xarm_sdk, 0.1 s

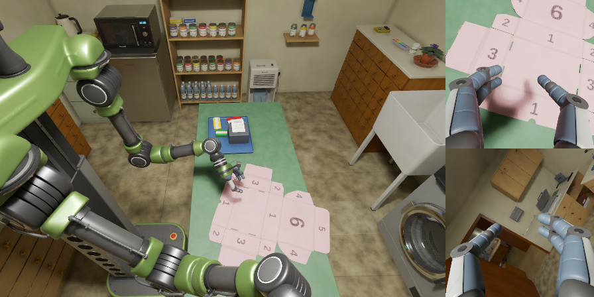R 550 -614 1491, -46 -89 7, -57 23 -79, 60, tips 0 -39 145, 12 38 147, -12 38 147. L 593 120 938, 61 -10 -78, -9 -99 5, 59, tips 0 39 145, 12 -38 147, -12 -38 147. Base. Camera 515 -490 1870, 0 67 -74, 100 -1 -1
right.set_servo_cartesian([550.4, -614.3, 1491.5, -85.1, -37.6, 149.7])
right.set_gripper_position(403)
right.move_thumb(0.0, -38.9, 145.2)
right.move_index(11.5, 37.9, 146.5)
right.move_middle(-11.5, 37.9, 146.5)
left.set_servo_cartesian([593.1, 119.9, 938.1, 176.1, -38.1, -2.9])
left.set_gripper_position(400)
left.move_thumb(0.0, 38.9, 145.4)
left.move_index(11.5, -37.6, 146.8)
left.move_middle(-11.5, -37.6, 146.8)
base.move(0.0, 0.0, 0.0)

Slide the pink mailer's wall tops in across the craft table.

right.set_servo_cartesian([592.2, -595.5, 1447.9, -77.1, -40.7, 154.4])
right.set_gripper_position(406)
right.move_thumb(0.0, -39.3, 145.0)
right.move_index(11.5, 37.6, 146.4)
right.move_middle(-11.5, 37.6, 146.4)
left.set_servo_cartesian([605.9, 121.1, 932.4, 175.9, -38.3, -3.0])
left.set_gripper_position(404)
left.move_thumb(0.0, 39.1, 145.4)
left.move_index(11.5, -38.0, 147.5)
left.move_middle(-11.5, -38.0, 147.5)
